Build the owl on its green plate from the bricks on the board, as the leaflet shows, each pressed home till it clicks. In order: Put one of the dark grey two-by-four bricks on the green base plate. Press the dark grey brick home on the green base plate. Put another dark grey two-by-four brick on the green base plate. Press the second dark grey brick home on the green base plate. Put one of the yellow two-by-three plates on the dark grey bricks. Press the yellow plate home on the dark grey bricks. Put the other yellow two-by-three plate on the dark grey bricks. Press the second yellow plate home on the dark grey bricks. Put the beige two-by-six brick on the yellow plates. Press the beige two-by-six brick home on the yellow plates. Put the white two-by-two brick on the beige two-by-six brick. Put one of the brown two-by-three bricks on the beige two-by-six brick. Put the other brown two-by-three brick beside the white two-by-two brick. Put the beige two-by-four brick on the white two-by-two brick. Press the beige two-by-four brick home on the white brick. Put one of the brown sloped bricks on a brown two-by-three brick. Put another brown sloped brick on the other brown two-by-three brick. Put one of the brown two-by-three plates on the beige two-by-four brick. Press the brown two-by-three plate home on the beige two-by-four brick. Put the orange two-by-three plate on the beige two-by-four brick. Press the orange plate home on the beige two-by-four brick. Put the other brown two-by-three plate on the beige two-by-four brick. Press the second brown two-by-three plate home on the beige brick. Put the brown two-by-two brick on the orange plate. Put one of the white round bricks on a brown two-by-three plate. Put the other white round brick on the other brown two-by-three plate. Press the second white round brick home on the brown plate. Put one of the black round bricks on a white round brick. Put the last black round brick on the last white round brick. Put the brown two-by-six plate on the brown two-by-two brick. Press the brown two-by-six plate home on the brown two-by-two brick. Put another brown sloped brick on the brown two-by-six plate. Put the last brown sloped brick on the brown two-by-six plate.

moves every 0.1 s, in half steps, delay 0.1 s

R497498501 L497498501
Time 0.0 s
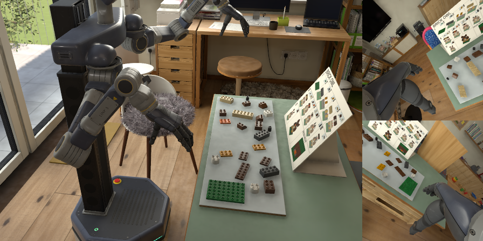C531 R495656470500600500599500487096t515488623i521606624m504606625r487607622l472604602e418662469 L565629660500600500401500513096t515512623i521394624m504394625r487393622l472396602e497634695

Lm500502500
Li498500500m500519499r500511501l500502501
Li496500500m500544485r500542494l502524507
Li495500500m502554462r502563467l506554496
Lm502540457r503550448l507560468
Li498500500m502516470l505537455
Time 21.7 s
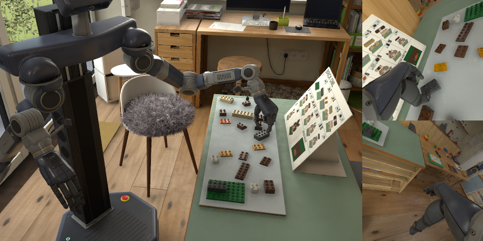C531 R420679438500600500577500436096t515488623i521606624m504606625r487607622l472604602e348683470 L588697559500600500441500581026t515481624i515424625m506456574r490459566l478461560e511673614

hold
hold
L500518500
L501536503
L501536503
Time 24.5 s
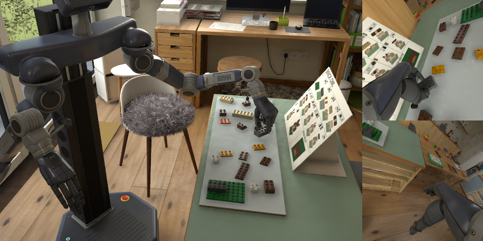C531 R420679438500600500577500436096t515488623i521606624m504606625r487607622l472604602e348683470 L586697554500600500445500584014t515473624i516432625m507456568r490459561l479460555e512673613

L447476390500528500500m500500497r500499497l500499498e527490460
L447482390500532500500e528488454
L447486390500534500500e529486448
L448490388499534502500m500499498r500499499l500499499e529484440
L448496388499534502500e525484434
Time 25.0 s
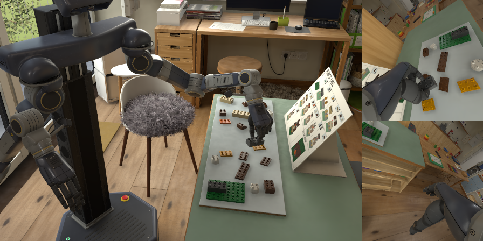C531 R420679438500600500577500436096t515488623i521606624m504606625r487607622l472604602e348683470 L573691524500600501470499596014t515473624i516432625m507456564r490459557l478459552e519669601

L445502389498534499500e521486429
L445504389498532499500e516486426
L447508390500530500500e513482420
L448512393498528499500e509482418
L452512397498524499500
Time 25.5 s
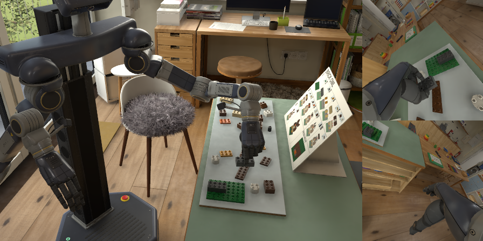C531 R420679438500600500577500436096t515488623i521606624m504606625r487607622l472604602e348683470 L558692493500600501502499600015t515473624i516432625m507455563r490458556l478458551e525665581

L461514418498518499500
L474516449498510499500
L488514477498504499500
L497506494
hold
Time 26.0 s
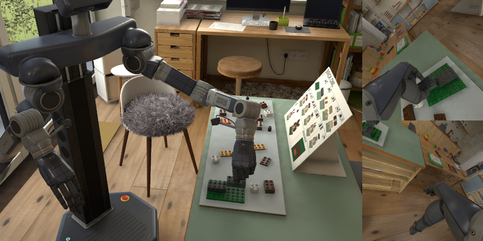C531 R420679437500600500577500436096t515488623i521606624m504606625r487607622l472604602e348683470 L549696473500600500517500599015t515473624i516432625m507455563r490458556l478458551e524662566

L499500502
hold
L499498502
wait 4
L500498504
hold
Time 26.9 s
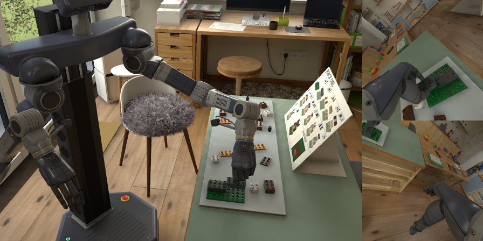C531 R420679438500600500577500436096t515488623i521606624m504606625r487607622l472604602e348683470 L549696473501600500517500599015t515473624i516432625m507455563r490458556l478458551e524662566

hold
hold
L502510501
L504518500
L502520501500498500500
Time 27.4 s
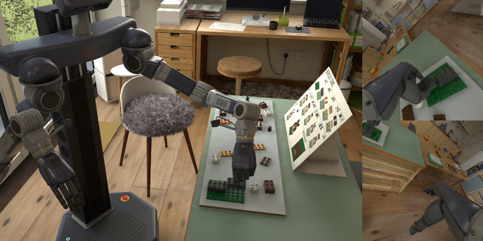C531 R420679438500600500577500436096t515488623i521606624m504606625r487607622l472604602e348683470 L550698473500600500517500599015t515473624i516432625m507455563r490458556l478458551e524663566

L499518502
L496516503
L496510503
L499506502
L499504502t503484496r499499499
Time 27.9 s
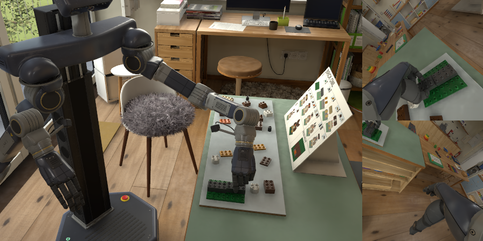C531 R420679438500600500577500436096t515488623i521606624m504606625r487607622l472604602e348683470 L550702473500600500516500599015t515473624i516432625m507455563r490458556l478458551e523665566

hold
hold
L499502502
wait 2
L499508502
L499512502
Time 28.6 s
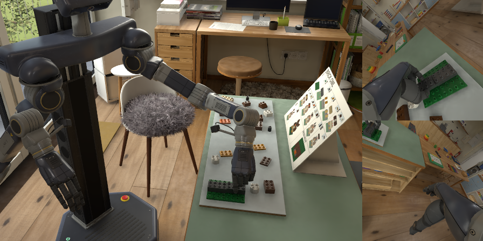C531 R420679438500600500577500436096t515488623i521606624m504606625r487607622l472604602e348683470 L550703473501600500516500599015t516473624i516432625m507455563r490457556l478458551e523665566

L498514503
L499516502
L501514503
L500510504
hold
L499510502
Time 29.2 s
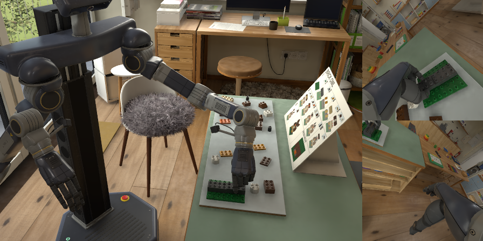C531 R420679438500600500577500436096t515488623i521606624m504606625r487607622l472604602e348683470 L550703473501600500516500599014t516473624i516432625m507455563r490457556l478458551e523666566

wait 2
Lt501492498i501508498
L498508503t500501500i500501500
L498506503t500501500i500499500
L500502504t500502500i500497500
L501486503t500503500i500496500
L499472502t500505500i500496500m500501503r500501502l500501501
